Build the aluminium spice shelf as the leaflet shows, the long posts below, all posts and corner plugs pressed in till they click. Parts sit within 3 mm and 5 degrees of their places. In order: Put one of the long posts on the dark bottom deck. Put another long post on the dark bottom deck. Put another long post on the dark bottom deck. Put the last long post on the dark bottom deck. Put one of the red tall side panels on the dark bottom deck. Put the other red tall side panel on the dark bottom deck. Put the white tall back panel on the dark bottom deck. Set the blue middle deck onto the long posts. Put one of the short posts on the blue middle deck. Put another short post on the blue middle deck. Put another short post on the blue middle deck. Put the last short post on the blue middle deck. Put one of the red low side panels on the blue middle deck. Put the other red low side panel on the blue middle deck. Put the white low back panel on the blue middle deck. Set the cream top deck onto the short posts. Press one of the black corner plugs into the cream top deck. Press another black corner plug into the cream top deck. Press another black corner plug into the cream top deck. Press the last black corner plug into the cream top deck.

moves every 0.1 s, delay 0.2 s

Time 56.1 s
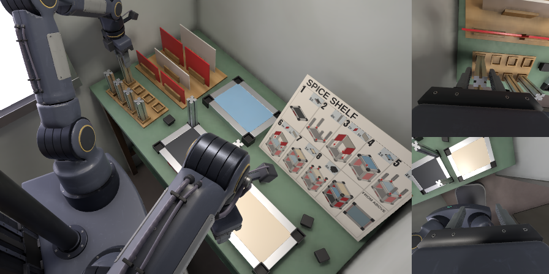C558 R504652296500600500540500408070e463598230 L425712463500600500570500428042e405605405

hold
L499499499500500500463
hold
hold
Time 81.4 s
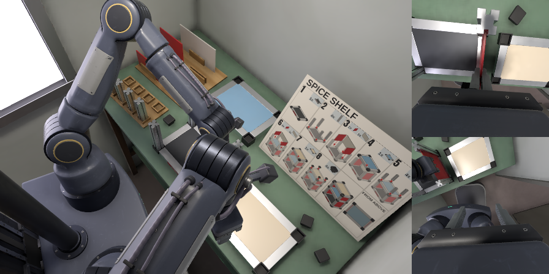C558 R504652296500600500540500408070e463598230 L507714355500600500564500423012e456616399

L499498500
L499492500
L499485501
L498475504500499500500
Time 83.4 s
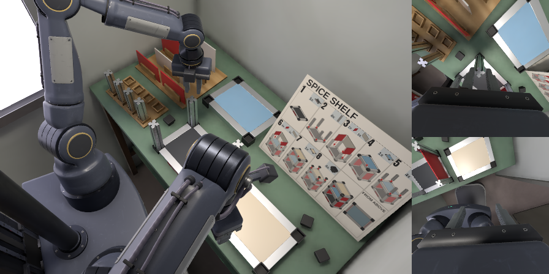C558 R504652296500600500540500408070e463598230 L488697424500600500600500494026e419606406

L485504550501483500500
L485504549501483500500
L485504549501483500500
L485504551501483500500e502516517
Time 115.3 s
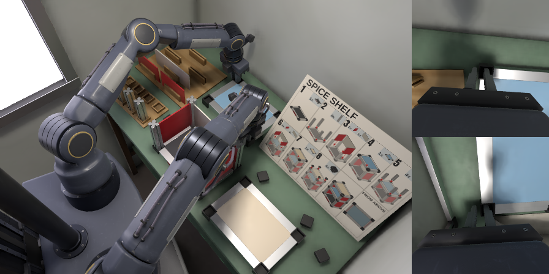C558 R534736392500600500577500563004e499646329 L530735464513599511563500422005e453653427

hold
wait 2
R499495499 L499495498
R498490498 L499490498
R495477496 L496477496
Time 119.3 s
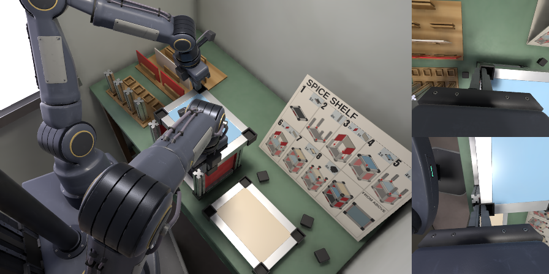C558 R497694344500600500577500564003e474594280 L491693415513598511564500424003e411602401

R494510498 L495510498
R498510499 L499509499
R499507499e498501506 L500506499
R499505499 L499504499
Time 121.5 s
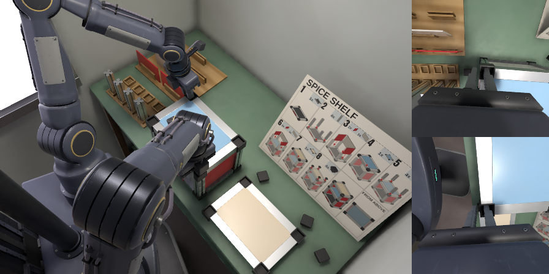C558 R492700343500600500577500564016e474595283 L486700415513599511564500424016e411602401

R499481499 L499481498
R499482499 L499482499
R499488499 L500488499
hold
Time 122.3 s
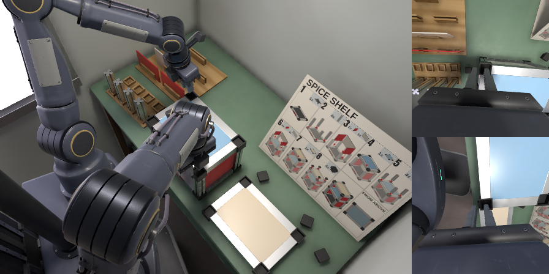C558 R492693343500600500577500564016e473593279 L487692415513599511564500424016e409600398

R501495494500506500500 L496500499
R502491490500511500500 L493499500
R503488486500515500500 L491499500500499501500
R503487483500517500500 L488500500499499501500
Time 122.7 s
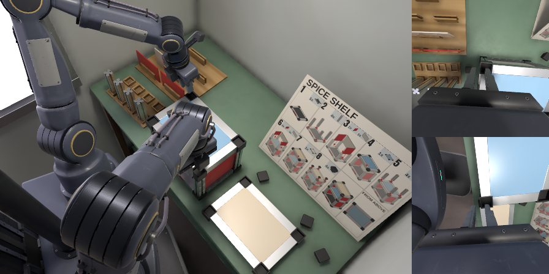C558 R493691341500600500582500557035e472593276 L485692415513599511564500424035e408600397

R503486482500518500500 L485501499499499501500
R503486483500518500500 L483501500499499502500
R504486483500519500500 L480502501498499502500
R504486483500519500500 L479503501498500502500
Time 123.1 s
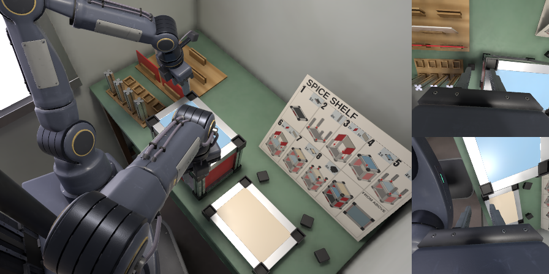C558 R495685334500600500594500535042e470592268 L479692415511599510566500425042e405598394

R504485482500519500500 L479505501499499502500
R504486483500518500500 L479506500499499502500
R504486483499518500500 L479507501498499502500
R503486483499518500500 L479508501
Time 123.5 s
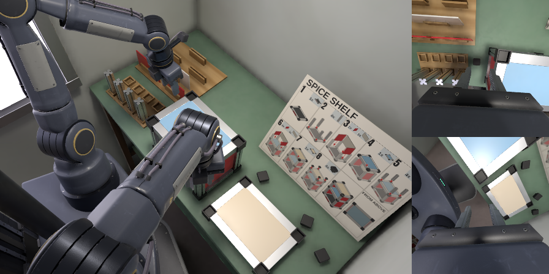C558 R497679327500600501600500507042e468591260 L471695416508599508566500425042e402597389

R503486483500518500500 L480509501499499501500
R504486482500518500500 L480510500499499502500
R504486482500519500500 L480510501498499502500
R503486483500518500500 L481509501498499502500
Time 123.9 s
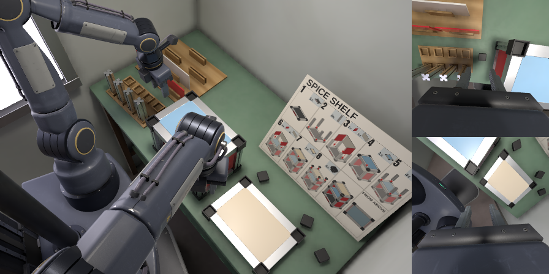C558 R498673320500600500598501480042e466592252 L462699417506600505567500426042e401596386

R503486484500518500500 L480509501
R504485483499519500500 L480510500499499502500
R504486483499518500500 L481509501499499502500
R504486483500518500500 L482509501
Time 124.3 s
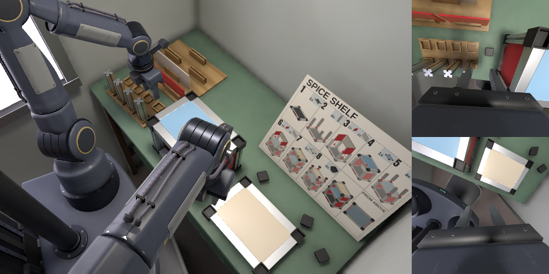C558 R500667313500600500589500454042e465593245 L454703417503600503568500427042e400595385

R503486483500518500500 L484508501499499501500
R503486482500519500500 L486507500
R503486483500518500500 L488506500499500501500
R504486483500518500500 L490504500499500501500
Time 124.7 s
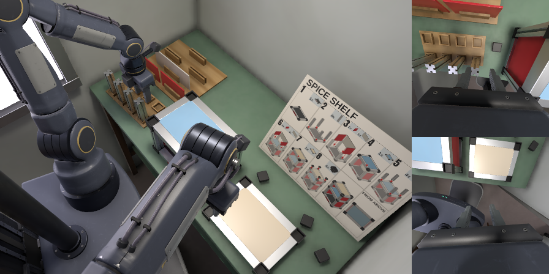C558 R502661306500600500573501432042e464595238 L448707418501600501569500428042e400595384

R504486484500518500500 L492503500
R504486484499518500500 L494502500
R503487485499516500500 L496501500500499501500
R502491488500512500500 L497501499
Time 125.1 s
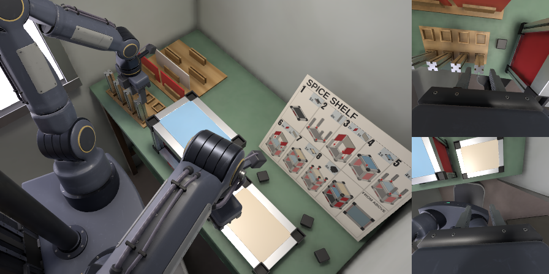C558 R503655299500600500553500415042e462597233 L444709418501600500569500428042e400595384

R501494492500508500500
R500497496500504500500
R500498499
hold
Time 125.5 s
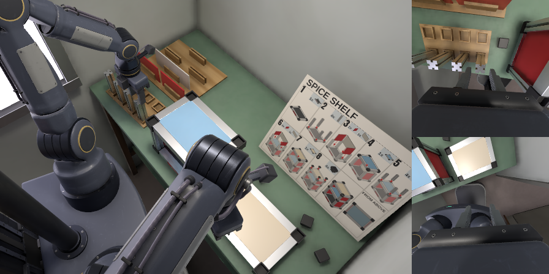C558 R504653296499600500541500409042e462598230 L444709418500600500570500428042e400595384

hold
hold
hold
L499500500
R499500500
L499500501
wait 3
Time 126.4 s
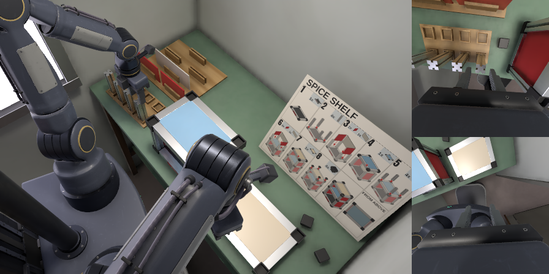C558 R504653296499600500541500409042e462597231 L443709419500600500570501428042e400595385

L500506499
L500514500
L500522500
L500526500
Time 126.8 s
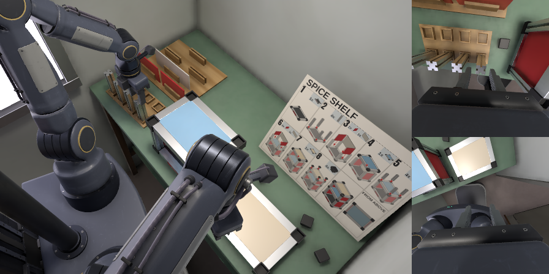C558 R504653296500600500541500409042e462597231 L444712419500600500570501428042e400596388

L500523500e502511524
L500516499
L499508499
hold
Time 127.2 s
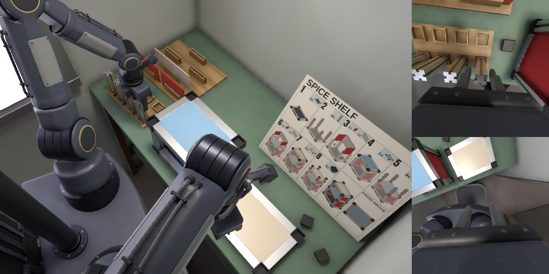C558 R504653296500600500541500409042e462598231 L444722419500600500570500428042e402601397

hold
hold
L500499500500500499460
L500499500500500499460
L499499499500500500460
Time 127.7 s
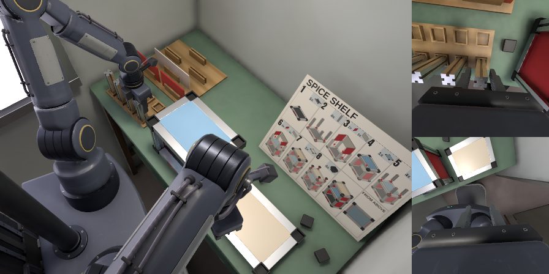C558 R504653296500600500541500409042e462597231 L444722419500600500570500428042e402601398

hold
hold
L500500500500500500469
hold
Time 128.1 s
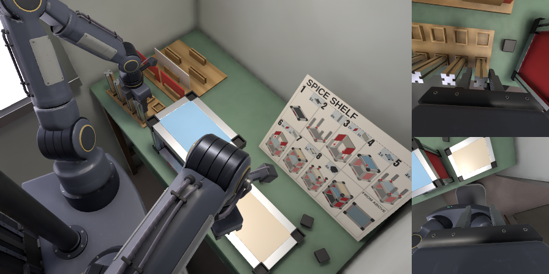C558 R504653296500600500541500409042e462597231 L444722419500600500570500428025e402601397

hold
hold
hold
L499496500
L499491500
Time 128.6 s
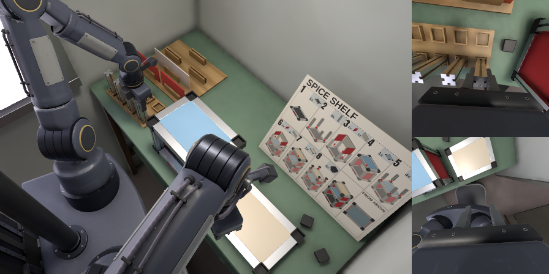C558 R504653296500600500541500409042e462597231 L444722419500600500570500428025e402601398

L502481498
L505470495
L511462492500501500500
L518457488
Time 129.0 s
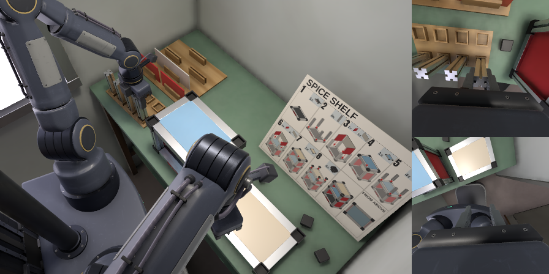C558 R504653296499600500541500409042e462597231 L445715418500600500570500428025e401597390

L524454485
L526454484
L526456484499501500500
L527454483
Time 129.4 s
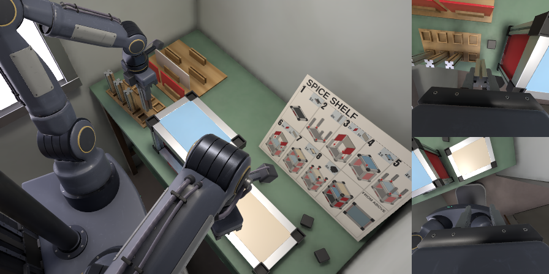C558 R504653296500600500541500409042e462597231 L454696413500600501569500428025e398594379

L529457482500501500500
L532464480500501500500
L536477478
L542488475500501500500
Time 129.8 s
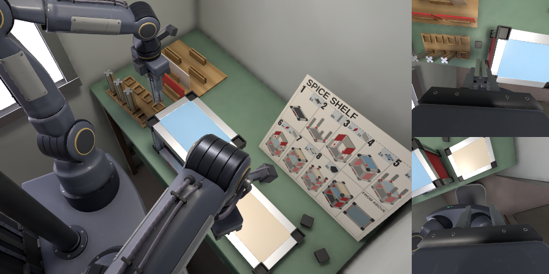C558 R504653296500600500541500409042e462597231 L466678405500600500568500427025e397594379

L546496472
L547498471500502499500
L547499471e544520539
L546499471499501499500
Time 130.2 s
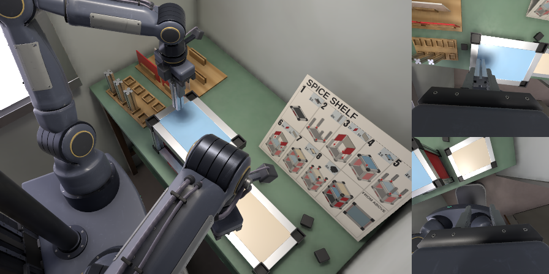C558 R504653296500600500541500409042e462598231 L485675393499600500567501425025e409599396

L546500471499501499500
L546500471500502499500
L546500471
L545500472500501500500
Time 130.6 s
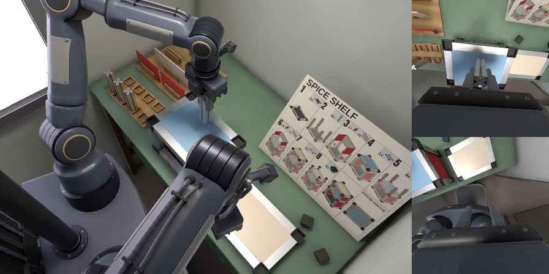C558 R504653296500600500541500409042e462597231 L505675381500600500565500424025e431608405

L539502475500501500500e546518493
L529505482
L518506488
L507505495
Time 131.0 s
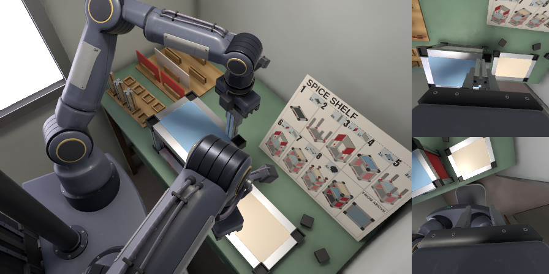C558 R504653296500600500541500409042e462598230 L522677371499600500564501423025e451615402

L501504499
hold
hold
hold
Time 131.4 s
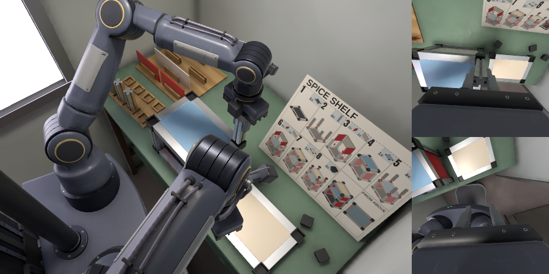C558 R504653296499600500541501409042e462598230 L524679369500600500564500423025e453616401

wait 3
L499502501500500499500
L499506501
L499508501501500499500
L499510500
L499509500
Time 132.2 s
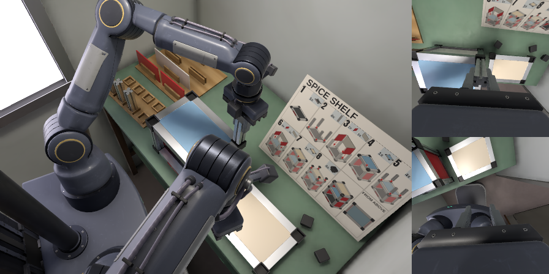C558 R504653296499600500541500409042e462598231 L524680370501600500564500423025e453616402

L499508500
hold
hold
L499502500
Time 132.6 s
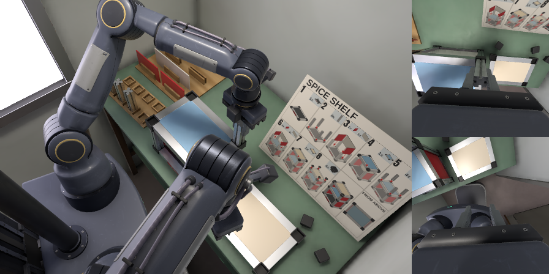C558 R504653296499600500541500409042e462598231 L524684370501600501564500423025e453616402

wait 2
L499505500
L499508500
L499510500
L499512500
hold
